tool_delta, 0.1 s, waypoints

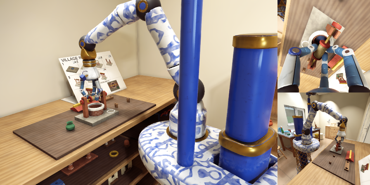R -231 315 954, 0 100 -1, -79 1 61, 20, tips 0 -27 146, 13 9 143, -8 8 145. Base. Camera 1287, -1 30 95, 100 3 0

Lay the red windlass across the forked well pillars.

R500499506500499500485t500509497i498498499m502492497 B500500500
